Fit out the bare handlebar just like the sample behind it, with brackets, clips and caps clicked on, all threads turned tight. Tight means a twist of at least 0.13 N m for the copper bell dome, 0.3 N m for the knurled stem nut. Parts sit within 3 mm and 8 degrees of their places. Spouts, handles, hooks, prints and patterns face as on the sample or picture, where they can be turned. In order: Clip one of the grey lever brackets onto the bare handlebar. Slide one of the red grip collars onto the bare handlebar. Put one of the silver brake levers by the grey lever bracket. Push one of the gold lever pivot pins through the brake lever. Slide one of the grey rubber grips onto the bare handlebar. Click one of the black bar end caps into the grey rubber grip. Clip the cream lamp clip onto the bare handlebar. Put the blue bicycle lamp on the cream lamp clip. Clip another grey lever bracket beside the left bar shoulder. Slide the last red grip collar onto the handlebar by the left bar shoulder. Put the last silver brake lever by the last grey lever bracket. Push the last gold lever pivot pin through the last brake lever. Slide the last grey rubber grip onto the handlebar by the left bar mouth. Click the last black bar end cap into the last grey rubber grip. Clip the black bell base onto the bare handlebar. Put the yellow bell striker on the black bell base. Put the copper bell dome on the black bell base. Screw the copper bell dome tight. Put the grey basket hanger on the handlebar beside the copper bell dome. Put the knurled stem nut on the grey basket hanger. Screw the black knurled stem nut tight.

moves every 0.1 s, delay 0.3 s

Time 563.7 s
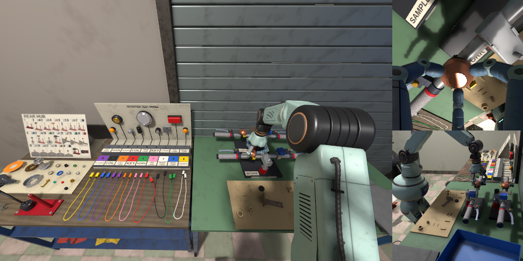C539 R580648382500600500521500402043t500469633i526513633m476515633e563545307

hold
R500500500500500500500
hold
hold
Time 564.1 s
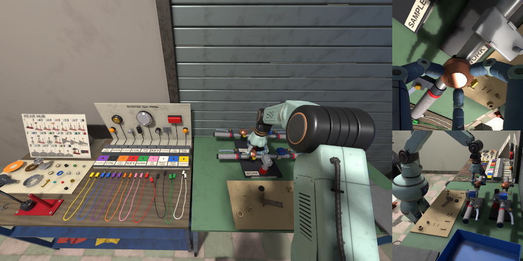C539 R580648382500600500513500401043t500469633i526512633m476515633e563545307

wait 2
Rt500510495i485495493m510491493
Rt500504499i494498498m504496498
Rt500499501i501500500m499500500
Rt500497504i503502500m497502500
Rt500495506i505503502m495503502
hold
Rt500500501i504503504m495503504
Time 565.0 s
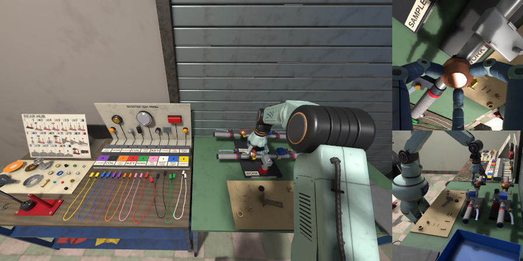C539 R580648382501600500513500401043t500469634i527512633m476515633e563545307

Rt500501498m497501503
Rt500501497i500502501
Rt500499498
R500499500t500498500i499501500
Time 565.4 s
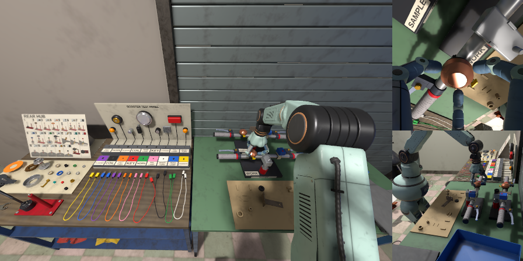C539 R580648382500600500513500401054t500465639i532516636m471518636e563545307

R500493500
R500486500
R500482500
R500482500
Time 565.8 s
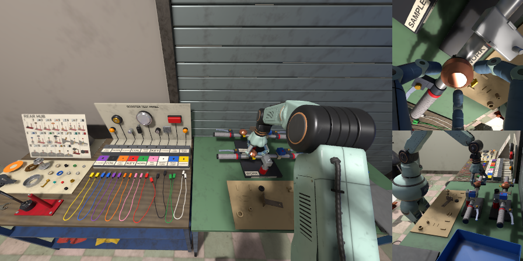C539 R580648382500600500513500401055t500465637i531517637m469518637e563545307

R500489500
hold
hold
hold
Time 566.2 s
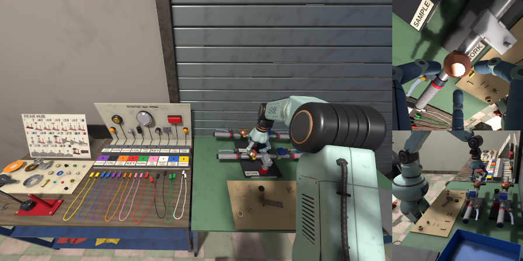C539 R580641382501600501513500401056t500464637i531518637m469518637e563542305

hold
R502496483500499500500t500511496i490495496m509494496
R503495465500498500500t500512496i489494496m510493496
R504504452500497500500m509494496
R504517448500496500500i493496498m507496498
